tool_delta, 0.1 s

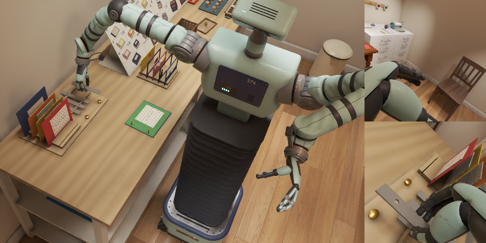R -312 1227 1193, 14 98 10, -35 15 -92, 16, tips 13 25 104, 20 53 105, 5 53 105. L 330 823 468, -81 44 -38, -46 -9 88, 81, tips 13 10 103, 18 -89 104, 3 -89 105. Base. Camera 1322, 9 76 64, 99 -11 0

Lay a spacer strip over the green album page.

R554524494515508497485t501509498i500496499m500496498 L500499501500500500500 B500500500
